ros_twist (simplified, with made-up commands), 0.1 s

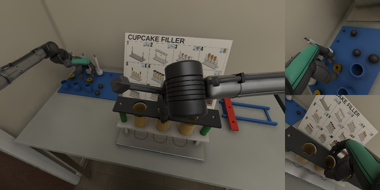R 366 1 991, 0 1 -100, 100 -1 0, 51, tips 16 14 125, 24 79 125, 7 80 125, -10 42 56, -22 41 51. L 617 410 846, 0 0 -100, -86 51 0, 30, tips 15 -24 124, 23 -69 125, 6 -70 125, -10 -40 66, -21 -39 59. Base. Head 11 43. Camera 124 16 1321, 65 14 -75, 19 -98 -2

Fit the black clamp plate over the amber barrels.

right_twist: {linear: {x: 0.003, y: 0.001, z: -0.018}, angular: {x: 0.00, y: 0.00, z: 0.00}}
right_gripper: {position: 0.036}
right_thumb: {thumb_x: 0.000, thumb_y: 0.000, thumb_z: 0.000}
right_index: {index_x: 0.000, index_y: 0.000, index_z: 0.000}
right_middle: {middle_x: 0.000, middle_y: 0.000, middle_z: 0.000}
right_ring: {ring_x: 0.000, ring_y: 0.000, ring_z: 0.000}
right_little: {little_x: 0.000, little_y: 0.000, little_z: 0.000}
left_twist: {linear: {x: 0.000, y: 0.000, z: 0.000}, angular: {x: 0.00, y: 0.00, z: 0.00}}
left_gripper: {position: 0.031}
left_thumb: {thumb_x: 0.000, thumb_y: 0.000, thumb_z: 0.000}
left_index: {index_x: 0.000, index_y: 0.000, index_z: 0.000}
left_middle: {middle_x: 0.000, middle_y: 0.000, middle_z: 0.000}
left_ring: {ring_x: 0.000, ring_y: 0.000, ring_z: 0.000}
left_little: {little_x: 0.000, little_y: 0.000, little_z: 0.000}
cmd_vel: {linear: {x: 0.000, y: 0.000}, angular: {z: 0.00}}
head: {pan: 0.00, tilt: 0.00}
